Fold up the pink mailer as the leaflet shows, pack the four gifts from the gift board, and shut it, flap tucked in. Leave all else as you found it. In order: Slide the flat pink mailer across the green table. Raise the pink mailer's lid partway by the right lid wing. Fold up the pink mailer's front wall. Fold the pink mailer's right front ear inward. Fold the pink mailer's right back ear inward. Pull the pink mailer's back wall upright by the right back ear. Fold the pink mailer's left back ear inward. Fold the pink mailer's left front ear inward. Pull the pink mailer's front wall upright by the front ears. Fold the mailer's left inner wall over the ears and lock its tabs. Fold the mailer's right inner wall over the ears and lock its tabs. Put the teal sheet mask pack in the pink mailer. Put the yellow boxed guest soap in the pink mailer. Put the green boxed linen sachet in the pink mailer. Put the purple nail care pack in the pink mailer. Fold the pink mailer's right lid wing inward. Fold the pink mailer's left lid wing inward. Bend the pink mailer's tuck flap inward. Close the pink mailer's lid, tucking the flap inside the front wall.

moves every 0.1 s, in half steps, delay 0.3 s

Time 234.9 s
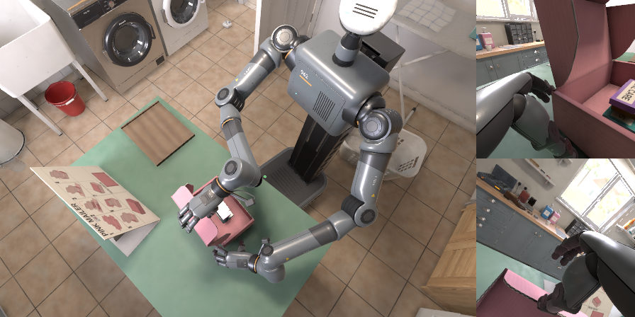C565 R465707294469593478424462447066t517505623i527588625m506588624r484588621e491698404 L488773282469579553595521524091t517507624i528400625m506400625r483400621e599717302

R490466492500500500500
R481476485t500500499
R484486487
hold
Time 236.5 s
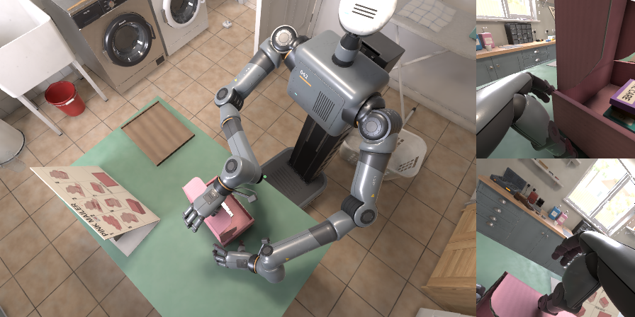C565 R473714299473594478427465441065t517506623i527588625m506588624r484588621e490704409 L488773282469579553595521524091t517507624i528400625m506400625r483400621e600717302

R545544537e505530528
R543548535
R541550533t500498500
R535554529
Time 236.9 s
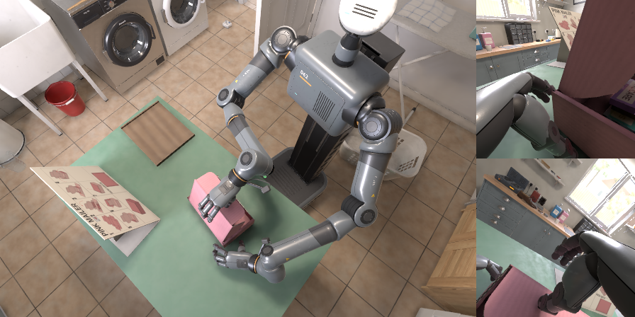C565 R482721307474594478427466441065t517506624i527588625m506588624r484588621e491711416 L487773282469579554595521524091t517507624i528400625m506400625r483400621e600717302

R529552525
R516532513
R506512504
Rt500501500i500498500m500499500r500496500
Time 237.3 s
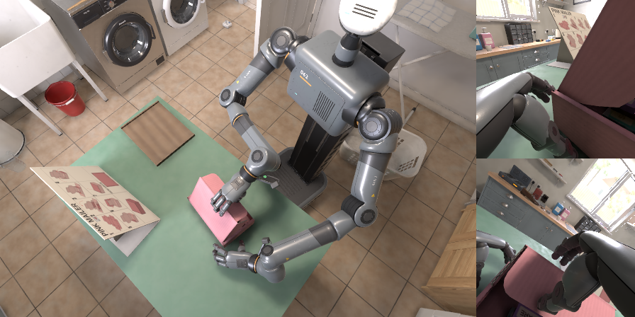C565 R490733314474594478427466441067t517505624i527588625m506588624r484588621e494718422 L488773282469579553595521524091t517507624i528400625m506400625r483400621e600717302

R500502500t500507500i500495500m500497500r500495500
R500504500t500512500i499493500m500496500 L502500500
R506518506r500498500 L512500508500492500500
R510532510i500495500m500496500r500499500 L520500513500486500500
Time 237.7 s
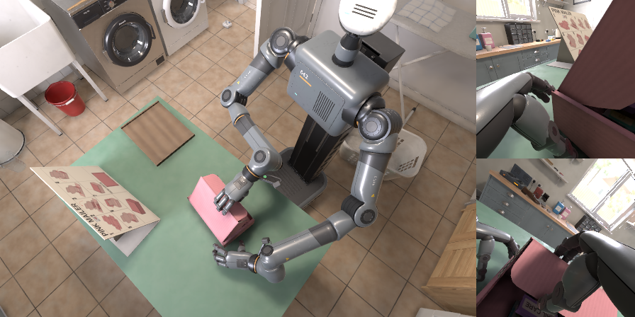C565 R491734314474594478427466441066t517505624i527587625m506588624r484586621e494718422 L487773282469579553595521524091t517507624i528400625m506400625r483400621e600717302

R510540508t500504500i500495500m500496500r500499500e502508512 L516500511500490500500e538498497
R502542502t500501500i500496500
R488542490t500499500i500498500 Li500501500
R479540485m500499500 L498502500
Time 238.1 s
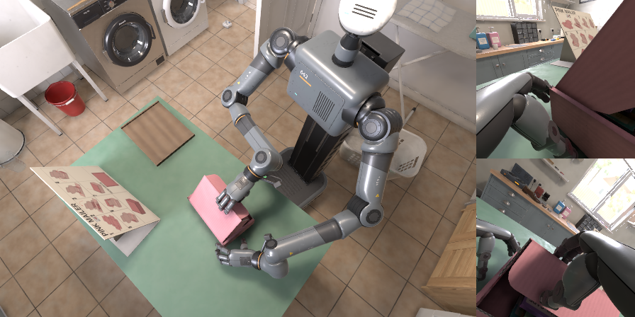C565 R493740315474594478427466441054t516513624i527583625m506583624r484584621e495720424 L491772283466579551593521530091t517507624i529399625m506400625r483400621e607718302

R486538488502500498500t500499500i500501500
R498540498504500496500i500501500 L502500500
R508538508504500496500t501500500m500501500
R517534515506500494500
